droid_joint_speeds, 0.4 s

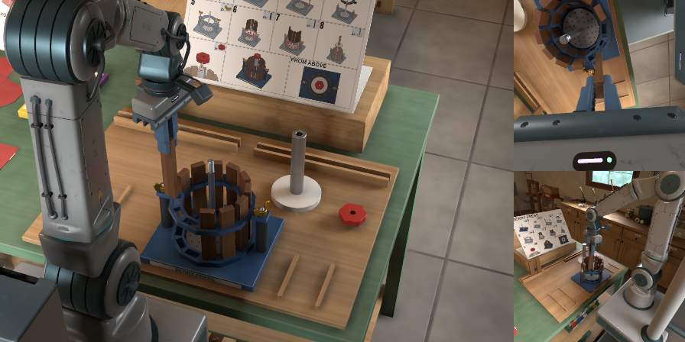R joints 2 -3 7 129 1 53 -72, 384 30 278, 1 0 -100, -97 23 -1, 11. Torso joints 545. Base. Camera -614 -482 1186, 71 25 -66, 33 -94 1

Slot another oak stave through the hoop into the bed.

[0.13, -0.10, -0.17, 0.19, 0.00, -0.08, -0.24, 1.00, 0.000, 0.000, 0.000, 0.000]
